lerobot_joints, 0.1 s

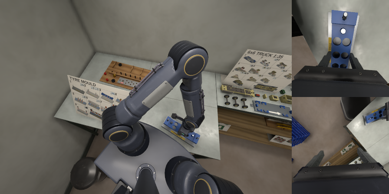R joints -16 -3 -39 97 -21 78 -4, 331 -431 1157, 1 0 -100, 29 96 0, 110. L joints -36 64 9 113 -57 28 7, 293 -61 830, 0 0 -100, 100 1 0, 59. Torso joints 580. Base. Head 35 61. Camera 26 35 1575, 39 27 -88, 57 -82 0
{"right_j1.pos": -15.8, "right_j2.pos": -3.1, "right_j3.pos": -39.3, "right_j4.pos": 96.8, "right_j5.pos": -20.7, "right_j6.pos": 77.6, "right_j7.pos": -3.5, "right_grip.pos": 100, "left_j1.pos": -35.7, "left_j2.pos": 64.3, "left_j3.pos": 8.7, "left_j4.pos": 113.4, "left_j5.pos": -56.7, "left_j6.pos": 27.9, "left_j7.pos": 7.3, "left_grip.pos": 53, "t1.pos": 579.7, "forward.pos": 0.0, "left.pos": 0.0, "turn_left.pos": 0.0, "pan.pos": 34.6, "tilt.pos": 61.5}

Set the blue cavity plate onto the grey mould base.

{"right_j1.pos": -15.8, "right_j2.pos": -3.1, "right_j3.pos": -39.3, "right_j4.pos": 96.8, "right_j5.pos": -20.7, "right_j6.pos": 77.6, "right_j7.pos": -3.5, "right_grip.pos": 100, "left_j1.pos": -36.0, "left_j2.pos": 65.1, "left_j3.pos": 8.0, "left_j4.pos": 113.1, "left_j5.pos": -57.2, "left_j6.pos": 27.2, "left_j7.pos": 7.9, "left_grip.pos": 44, "t1.pos": 579.8, "forward.pos": 0.0, "left.pos": -0.1, "turn_left.pos": 0.0, "pan.pos": 34.4, "tilt.pos": 61.4}
